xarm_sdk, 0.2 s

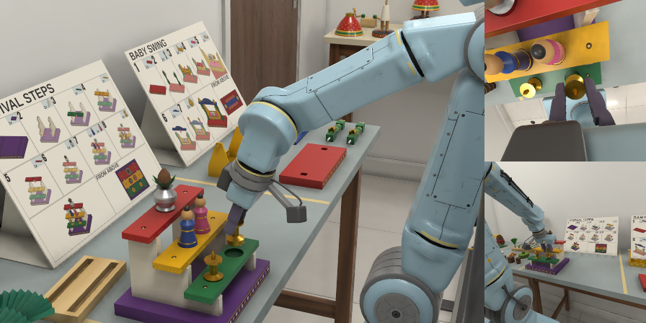R 329 37 119, 35 -1 -94, -1 -100 1, 27. Camera -41 933 617, 34 -86 -37, -93 -37 0
arm.set_servo_cartesian([329.2, 36.9, 118.9, 179.7, -20.2, -0.3])
arm.set_gripper_position(313)

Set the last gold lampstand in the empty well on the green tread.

arm.set_servo_cartesian([330.5, 39.5, 118.3, 179.9, -20.3, -0.3])
arm.set_gripper_position(5)
